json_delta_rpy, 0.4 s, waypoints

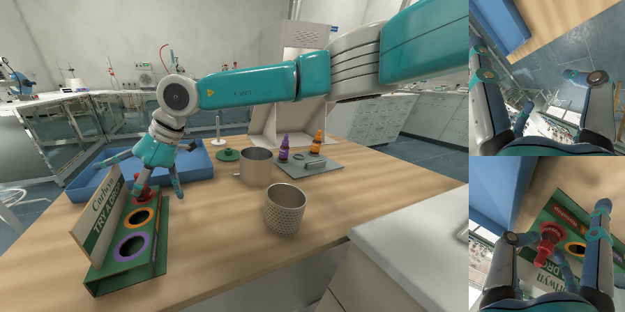R 500 35 79, 13 51 -85, -96 27 1, 37, tips 0 -25 123, 87 0 116, 0 25 123, -88 0 115. L 438 345 195, 61 -12 -78, -78 -21 -58, 66, tips 0 40 120, 96 0 109, 0 -40 120, -95 0 110. Base. Head -24 27. Camera 160 -37 292, 81 -36 -45, -41 -91 0

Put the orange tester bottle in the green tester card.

{"right": {"position": {"x": -1.1, "y": -6.7, "z": 10.6}, "grip": 0.31, "thumb": {"thumb_x": 0.0, "thumb_y": -0.4, "thumb_z": 0.0}, "index": {"index_x": 9.0, "index_y": 0.0, "index_z": -7.7}, "middle": {"middle_x": 0.0, "middle_y": 1.9, "middle_z": 0.0}, "ring": {"ring_x": -7.0, "ring_y": 0.0, "ring_z": -6.0}}, "left": {"position": {"x": -0.1, "y": 0.0, "z": 0.0}, "thumb": {"thumb_x": 0.0, "thumb_y": -0.5, "thumb_z": -0.4}, "index": {"index_x": -0.1, "index_y": 0.0, "index_z": 0.1}, "middle": {"middle_x": 0.0, "middle_y": -0.1, "middle_z": 0.3}, "ring": {"ring_x": -1.9, "ring_y": 0.0, "ring_z": -2.1}}, "base": {"forward": 0.1, "left": 0.0, "turn_left": 0.0}}
